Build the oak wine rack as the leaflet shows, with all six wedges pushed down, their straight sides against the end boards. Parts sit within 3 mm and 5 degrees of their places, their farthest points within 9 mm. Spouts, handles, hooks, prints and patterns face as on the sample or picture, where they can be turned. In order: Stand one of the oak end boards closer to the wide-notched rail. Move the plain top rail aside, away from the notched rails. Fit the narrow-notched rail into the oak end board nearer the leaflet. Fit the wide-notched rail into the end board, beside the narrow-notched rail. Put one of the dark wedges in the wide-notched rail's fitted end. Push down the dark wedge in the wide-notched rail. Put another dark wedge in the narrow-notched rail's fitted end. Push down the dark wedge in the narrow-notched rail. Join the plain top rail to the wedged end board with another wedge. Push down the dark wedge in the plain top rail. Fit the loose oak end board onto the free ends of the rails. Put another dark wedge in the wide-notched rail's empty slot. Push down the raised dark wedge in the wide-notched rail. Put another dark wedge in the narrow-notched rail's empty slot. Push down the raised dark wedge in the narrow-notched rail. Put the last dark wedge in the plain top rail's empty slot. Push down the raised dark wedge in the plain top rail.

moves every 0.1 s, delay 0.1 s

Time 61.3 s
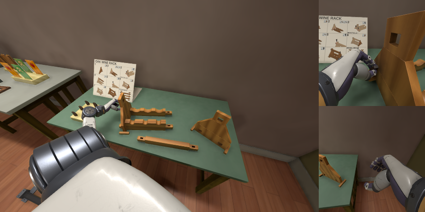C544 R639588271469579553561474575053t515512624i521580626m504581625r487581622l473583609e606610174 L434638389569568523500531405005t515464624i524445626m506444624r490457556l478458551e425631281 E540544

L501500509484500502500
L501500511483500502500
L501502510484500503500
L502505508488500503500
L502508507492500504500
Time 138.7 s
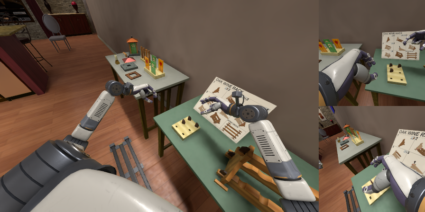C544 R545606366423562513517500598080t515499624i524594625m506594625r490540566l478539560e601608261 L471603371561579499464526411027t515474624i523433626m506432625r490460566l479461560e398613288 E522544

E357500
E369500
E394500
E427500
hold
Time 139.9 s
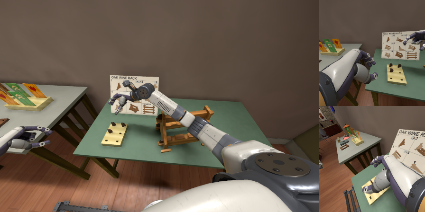C544 R436606357436562454442500582080t515499624i524594625m506594625r490540566l478539560e549608323 L380603308544579542538526411027t515474624i523433626m506432625r490460566l479461560e387613197 E477544

R500506500501508498500
R501511499501515497500t500511500i500489500m500488500
R501515498501520497500t500510500i500488500m500488500
R500524498501524496500t500510500i500488500m500488500
R500534500502525496500t500509500i500488500m500488500
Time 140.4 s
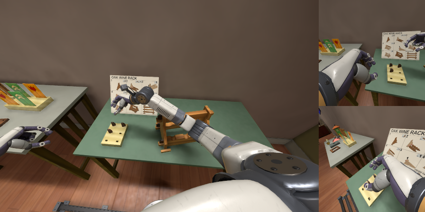C544 R436611358430565470462501592048t515514625i524577626m506577626r490540566l478539560e549614318 L380603308544579542538526411027t515474624i523433626m506432625r490460566l479461560e387613197 E477544

R500546505502524496500t500510500i500494500m500495500
R500556510502521497500t500500499i500498500
R499560514501517497500t500507499i499495499m500495499r500500499l500500499
R498560517501514497500t500501500i500498500m500498500r499500500l501500500e486514478
R498553517501511498500t500509499i499495499m500496499r500500499l501500499e486509485
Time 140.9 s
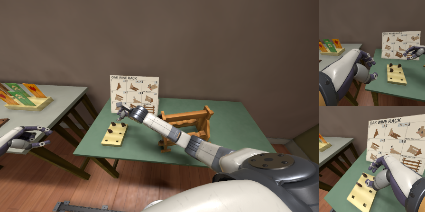C544 R435636363428570498497500600028t515524624i524567625m506567625r490540566l478539559e543625304 L380603308544579542538526411027t515474624i523433626m506432625r490460566l479461560e387613197 E477544

R498545515501508498500t500501500i500501500m500501500r500500501l501500500e487506488
R499532512501506499500e489503492
R499522508e492501495
R500511504500502500500
hold
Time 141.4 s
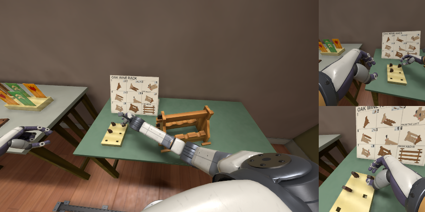C544 R434654369430571506508499600025t515527624i524567625m506567625r490540566l479539559e538627300 L380603308544579542538526411027t515474624i523433626m506432625r490460566l479461560e388613197 E477544

hold
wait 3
R501499500
hold
hold
R501500500
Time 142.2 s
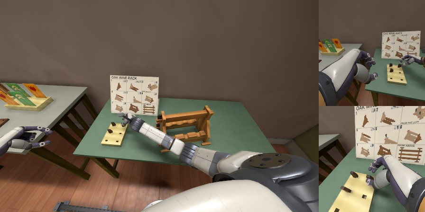C544 R435654370430571507509499600025t515526624i524567625m506567625r490540566l479539559e538627300 L380603308544579542538526411027t515474624i523433626m506432625r490460566l479461560e387613197 E477544

hold
hold
R498505501
R497510501500499499500
R496515501
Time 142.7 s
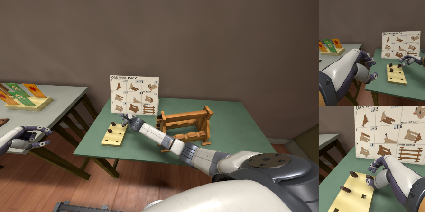C544 R435656370430571506508499600025t515526624i524567625m506567625r490540566l479539559e538627300 L380603308544579542538526411027t515474624i523433626m506432625r490460566l479461560e387613197 E477544

R496517501
R497516501
R499512501t500503500i500496500m500496500
R500506500
Rt500503500i500496500m500496500
